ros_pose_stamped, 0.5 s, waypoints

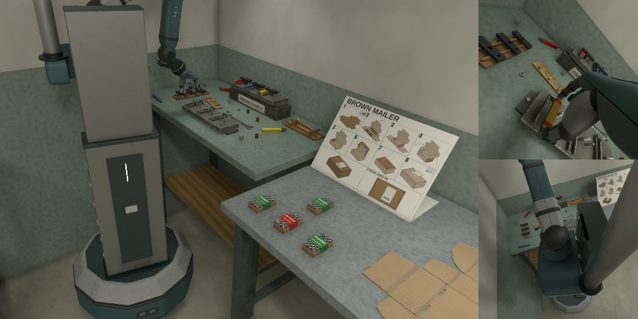R 160 -354 935, -1 -1 -100, 25 -97 1, 44, tips 16 7 125, 15 87 125, 6 45 63. Base. Camera -1418 120 1536, 79 -37 -50, -40 -91 4
pose: {position: {x: 0.1598, y: -0.3542, z: 0.9355}, orientation: {x: 0.992, y: 0.125, z: -0.005, w: 0.005}}
gripper: {position: 0.0442}
thumb: {thumb_x: 0.0155, thumb_y: 0.0066, thumb_z: 0.1246}
index: {index_x: 0.0150, index_y: 0.0868, index_z: 0.1254}
middle: {middle_x: 0.0062, middle_y: 0.0448, middle_z: 0.0626}
base: {forward: 0.0000, left: 0.0000, turn_left: 0.000}

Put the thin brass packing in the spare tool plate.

pose: {position: {x: 0.1603, y: -0.3569, z: 0.9100}, orientation: {x: 0.991, y: 0.134, z: -0.011, w: 0.007}}
gripper: {position: 0.0292}
thumb: {thumb_x: 0.0156, thumb_y: 0.0165, thumb_z: 0.1246}
index: {index_x: 0.0160, index_y: 0.0780, index_z: 0.1254}
middle: {middle_x: 0.0062, middle_y: 0.0448, middle_z: 0.0625}
